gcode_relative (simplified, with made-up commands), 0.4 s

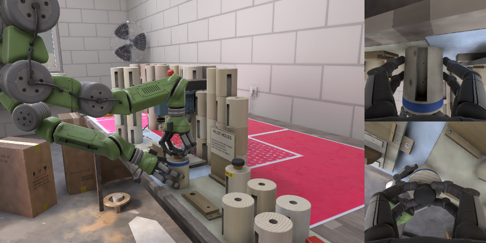R 522 -220 116, 0 0 -100, 24 -97 0, 20, tips 19 -19 129, 18 18 129, -18 18 129, -18 -20 130. L 518 -213 40, 72 -48 -50, 56 83 0, 73, tips 18 41 147, 18 -48 147, -18 -49 147, -18 42 147. Base. Camera -152 -965 466, 67 71 -22, 72 -69 -2

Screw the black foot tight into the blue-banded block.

T1 G91 G1 X-0.1 Y0.0 Z0.6 A-0.3 B0.2 C-37.9 S5.9
T2 G91 G1 X0.0 Y0.0 Z0.0 A0.0 B0.0 C0.0 S58.1
